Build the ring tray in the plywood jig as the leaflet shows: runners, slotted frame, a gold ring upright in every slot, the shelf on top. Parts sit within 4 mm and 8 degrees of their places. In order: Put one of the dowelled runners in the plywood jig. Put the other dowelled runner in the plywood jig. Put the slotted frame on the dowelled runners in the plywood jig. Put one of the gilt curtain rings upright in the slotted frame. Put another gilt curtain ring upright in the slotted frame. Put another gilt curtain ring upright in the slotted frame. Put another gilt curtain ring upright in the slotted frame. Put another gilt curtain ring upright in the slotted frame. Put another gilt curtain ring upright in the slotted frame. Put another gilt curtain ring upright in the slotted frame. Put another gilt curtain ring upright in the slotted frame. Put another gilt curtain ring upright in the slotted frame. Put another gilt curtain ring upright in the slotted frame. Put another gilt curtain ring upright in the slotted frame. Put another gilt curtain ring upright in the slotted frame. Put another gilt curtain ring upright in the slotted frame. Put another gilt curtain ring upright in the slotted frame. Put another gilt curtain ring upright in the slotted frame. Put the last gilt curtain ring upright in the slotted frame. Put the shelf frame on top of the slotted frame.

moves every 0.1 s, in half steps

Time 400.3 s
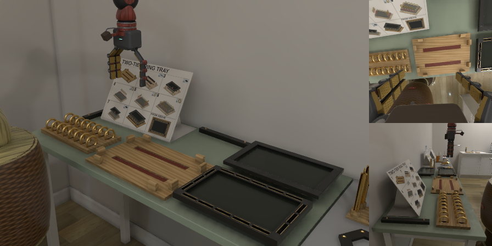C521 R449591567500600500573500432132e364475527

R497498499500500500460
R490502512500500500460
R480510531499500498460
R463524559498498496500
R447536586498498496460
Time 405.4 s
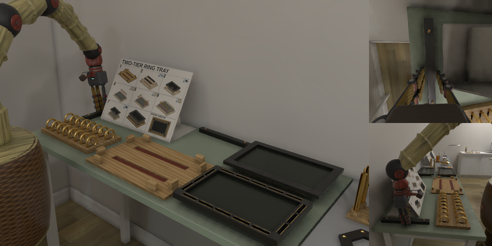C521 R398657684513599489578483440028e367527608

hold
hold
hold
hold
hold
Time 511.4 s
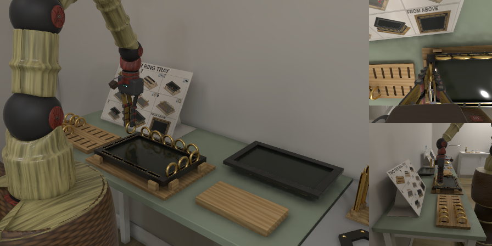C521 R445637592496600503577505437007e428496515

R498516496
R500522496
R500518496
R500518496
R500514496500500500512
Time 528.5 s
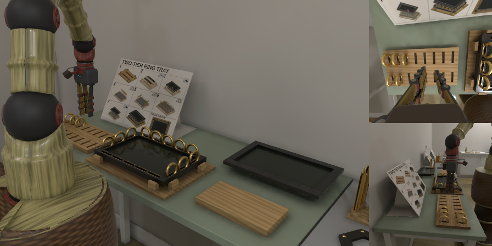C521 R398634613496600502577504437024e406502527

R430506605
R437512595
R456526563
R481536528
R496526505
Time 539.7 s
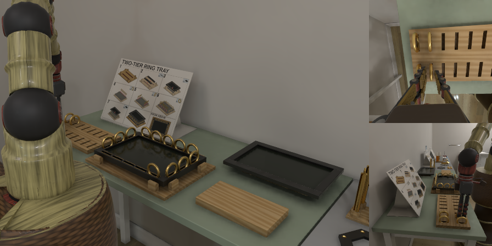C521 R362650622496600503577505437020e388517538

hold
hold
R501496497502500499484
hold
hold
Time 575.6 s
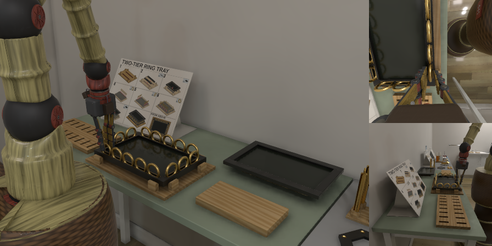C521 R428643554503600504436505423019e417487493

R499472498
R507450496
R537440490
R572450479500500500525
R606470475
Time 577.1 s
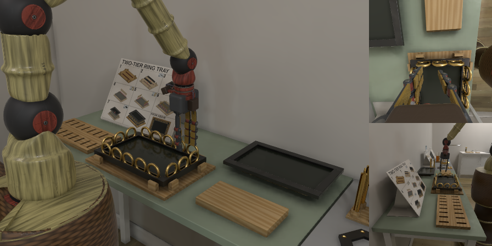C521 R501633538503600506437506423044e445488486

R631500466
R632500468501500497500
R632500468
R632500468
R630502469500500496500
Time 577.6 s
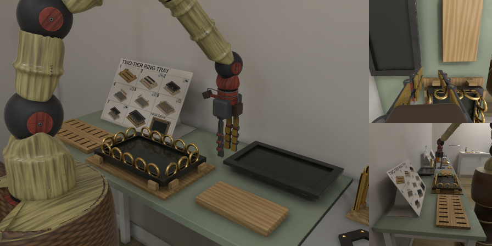C521 R535634531503600507437507423044e464496486

R627508471
R614516473
R576530481
R536540491
R505528497
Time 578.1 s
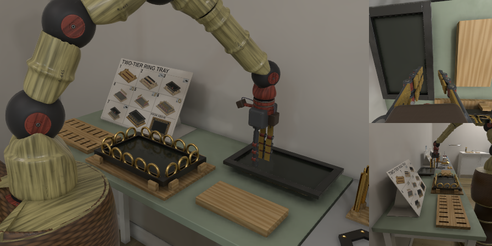C521 R559640525504600507437508423044e479506486

hold
R498496501
hold
hold
hold
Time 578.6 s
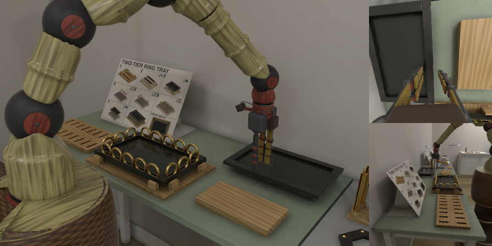C521 R559642525505600507437508423044e480507486

R496496502
R495496503
hold
hold
hold
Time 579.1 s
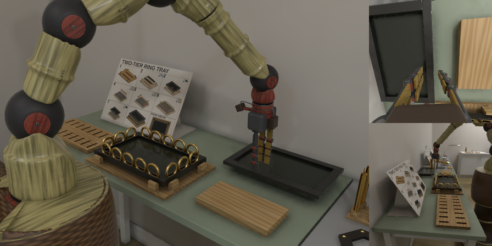C521 R558642526505600507437508423044e480507486

R512502492
R526510480502500499500
R535522476
R533528476
R520528485
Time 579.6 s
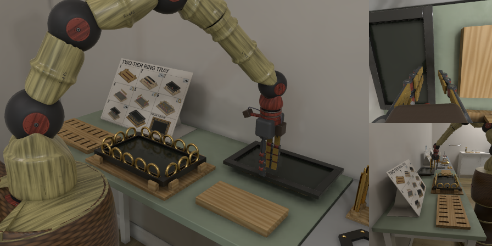C521 R565646522505600507437509423044e485511485

R506524495
R498514501
hold
hold
R497496499500500500460
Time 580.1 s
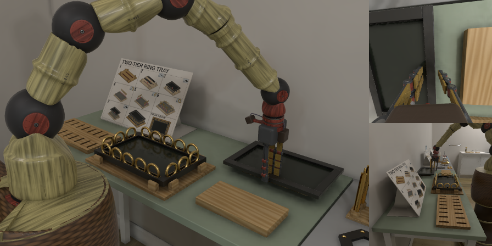C521 R566650521505600507437509423044e487514485

R497496499500500500460
R497496499500500500460
hold
hold
R498496501499500498462
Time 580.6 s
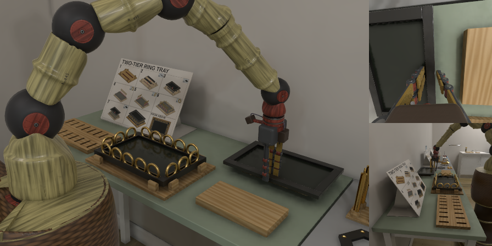C521 R566650521505600507437509423030e487514485

hold
hold
hold
hold
hold
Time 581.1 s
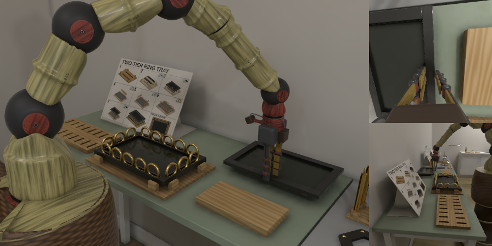C521 R566650521505600507437509423026e487514485

hold
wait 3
R495496498
hold
hold
hold
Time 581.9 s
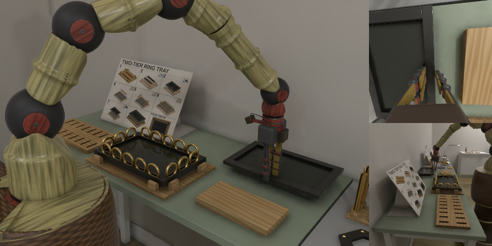C521 R566650521505600506437508423026e487514485

hold
R497478499492500506500
R496460497483500515500
R496442497473500523500
R495436498472500521500
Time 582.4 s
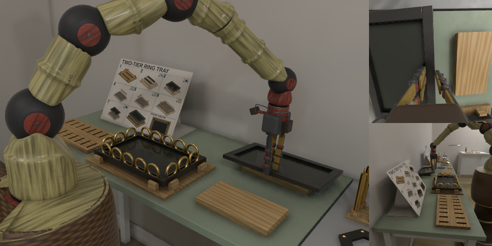C521 R566643520493600493437490423026e489515488

R494428496471500522500
R494424496472500524500
R495416496472500524500
R495414496474500520500
R492410493485500510500
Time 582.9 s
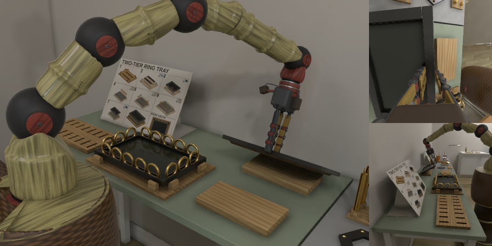C521 R565624519473591468442458430026e494523496

R486406489495500503500
R478400489
R468406494
R441436508
R413466520
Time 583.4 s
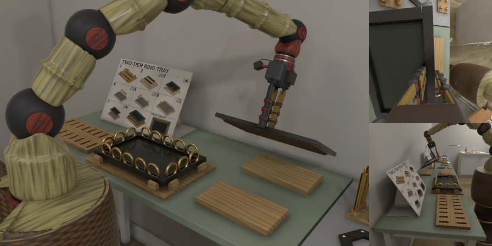C521 R556606519473591467442458430026e487511494

R393486528
R389490530
R387494529
R387494529
R388494528
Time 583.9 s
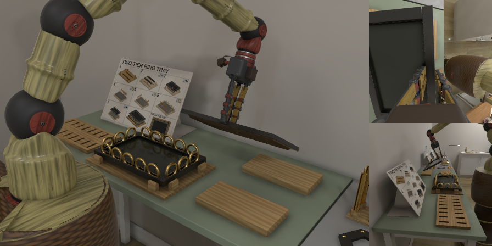C521 R527605526474590466442457430026e469498494

R389494530
R387496529
R388496528
R388496528
R389494530
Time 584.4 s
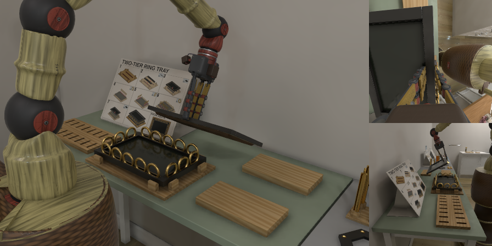C521 R499606533474590466442457431026e453489494

R388496528
R388496528
R390496527
R391496529
R397496526
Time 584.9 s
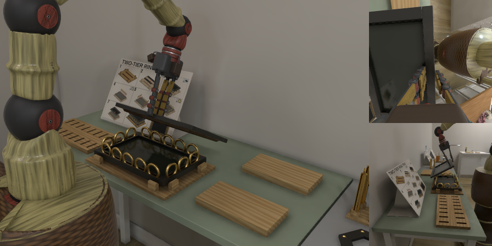C521 R470606541474590466442457431026e439484493

R406494523
R430494518
R455494512
R480494506
R494496501
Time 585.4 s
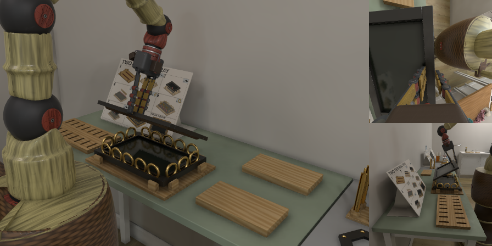C521 R457606544473590466442457431026e432483493

hold
R501494497504500498500
hold
hold
hold
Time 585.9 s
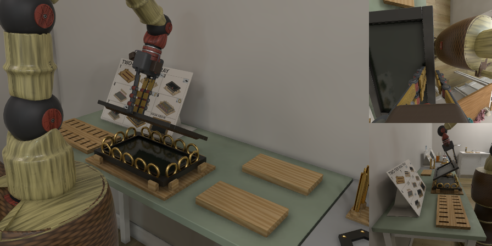C521 R457606544473590467442457430026e432483492

hold
R503496496504500498500
hold
R503494496
hold
hold
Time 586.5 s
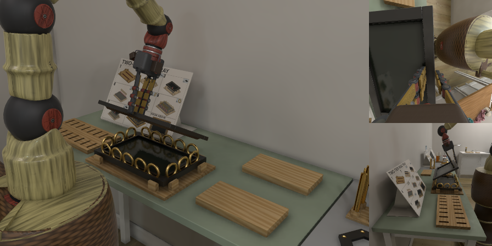C521 R457606544473591468442458430026e432483492

hold
R499512494503500496500
R495530491504500495500
R491542487510500493500
R491542487514500488500
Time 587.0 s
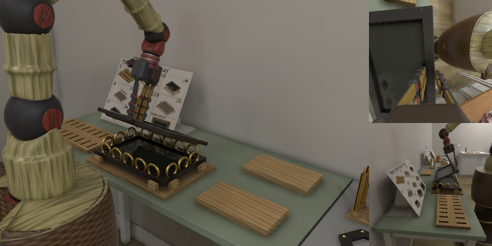C521 R456613543476593471441462429026e432483492

R487540480520500483500
R484540477524500481500
R485540479526500480500
R488538481524500481500
R491532487520500485500
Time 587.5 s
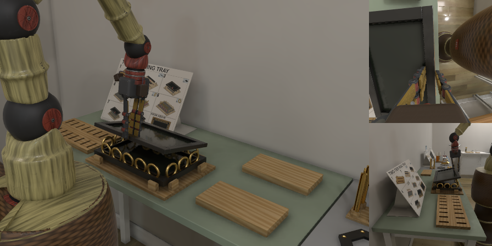C521 R453624538490599487437484424026e425481482

R493526490516500487500
R495522491514500488500
R495520491514500488500
R495518491512500489500
R495518491512500489500
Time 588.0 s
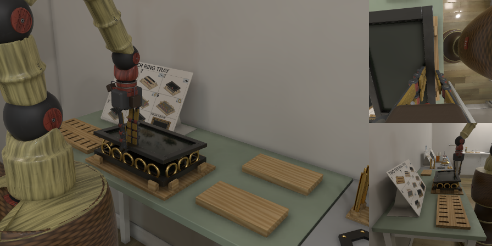C521 R451632537500600500436500423026e422481478

R496518493512498489500
R496516493513498491500
R497508495
hold
hold
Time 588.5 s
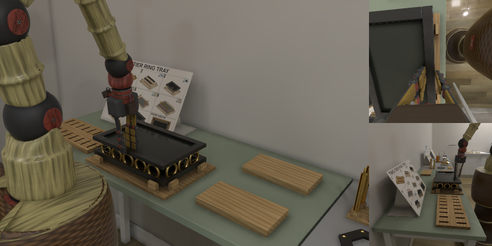C521 R450636536504600505437507423026e421482477

hold
hold
R501496497500500500512
hold
hold
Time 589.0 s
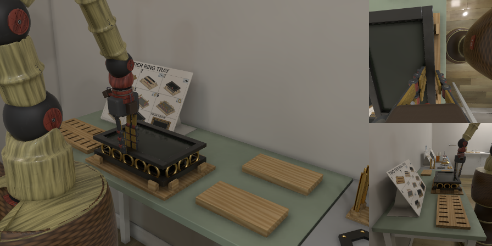C521 R451636536504600505437506423026e421482477

hold
hold
hold
R498490496
R498474496
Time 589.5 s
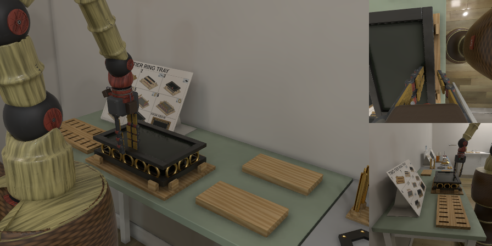C521 R450635536504600505437507423038e421482476

R499456494
R499444494
R500432496498502501512
R499422498495500503500
R502416499494500505500
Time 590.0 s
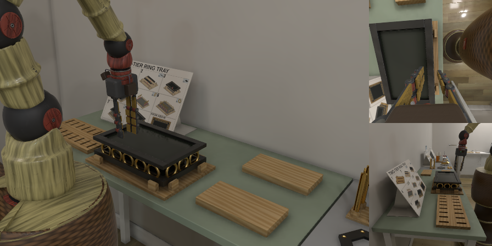C521 R450621535504600504436506423038e416477466

R503418501494500505500
R503430501496500505500
R502450499495500503500
R501470497
hold
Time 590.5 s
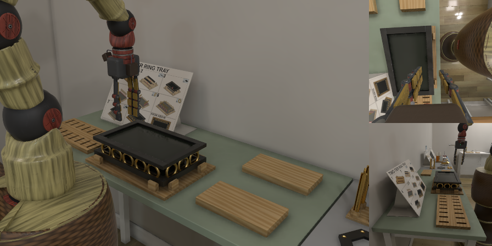C521 R450606536501600500436501423050e413475460

hold
hold
hold
hold
hold
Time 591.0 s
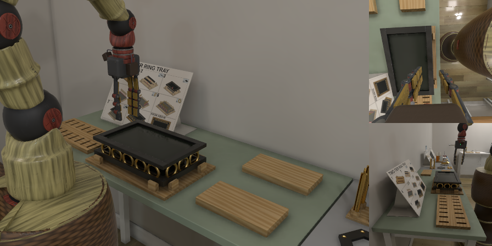C521 R451606536501600500436501423050e413475460

hold
hold
hold
hold
hold
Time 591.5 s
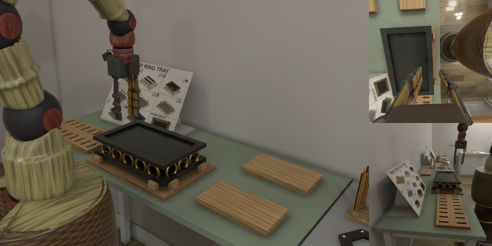C521 R451606536501600500436500423050e413475460

done
